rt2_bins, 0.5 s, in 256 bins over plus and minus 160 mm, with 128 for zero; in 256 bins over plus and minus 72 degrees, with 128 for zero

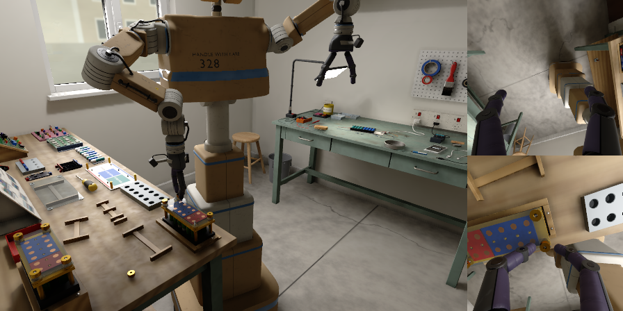R 285 -253 897, 0 0 -100, -100 -4 0, 30, tips 0 -24 146, 0 23 146. L 362 304 1242, 0 0 -100, 0 -100 0, 126, tips 0 75 146, 0 -74 147. Base. Camera 1157 -441 1371, -85 38 -36, 41 91 0

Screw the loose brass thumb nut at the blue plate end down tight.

0 128 129 128 128 128 231 195 128 128 128 128 128 128 128 128 128 128 128 128 0 128 128 128 128 128 128 128 128 128
